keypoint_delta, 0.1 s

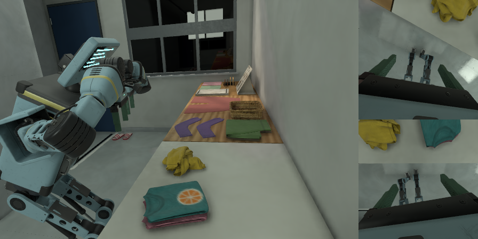R -239 265 811, 0 100 0, 1 0 -100, 110. L -271 289 1099, 0 100 0, 2 0 -100, 110. Base. Camera 556, -2 31 95, 100 7 0

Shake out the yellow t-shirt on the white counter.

R503501503499500498500499498 L503501502500500500500501500 B524519471
